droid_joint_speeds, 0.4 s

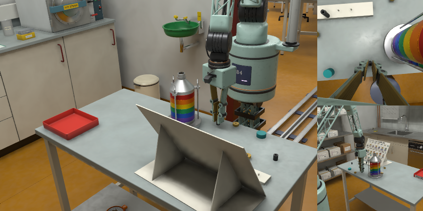R joints -16 44 119 0 17 30, 671 187 48, 0 0 -100, -22 -97 0, 16. Torso joints 156. Base. Camera 1793 890 756, -66 -62 -44, -66 75 -6

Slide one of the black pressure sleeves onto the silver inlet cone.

[0.00, -0.28, -0.03, 0.00, 0.31, 0.00, 0.95, 0.000, 0.000, 0.000, 0.000]
